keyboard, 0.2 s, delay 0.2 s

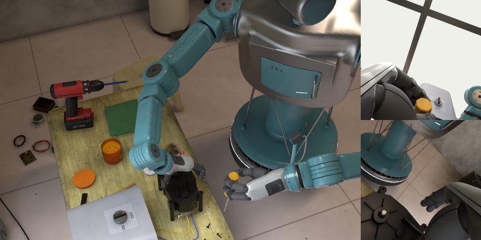R -26 1160 784, 0 100 0, 94 0 34, 96, tips 15 -12 123, 21 105 124, 4 106 126. L 101 923 627, -66 49 58, 66 0 75, 15, tips 16 -31 124, 21 -58 125, 4 -63 125. Camera 1314, -2 75 66, 100 3 0

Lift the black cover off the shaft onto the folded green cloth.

R> d1 f8 w1 x22 thumb 0 4 -1 index 0 -8 0 middle 0 -7 0 L> x14
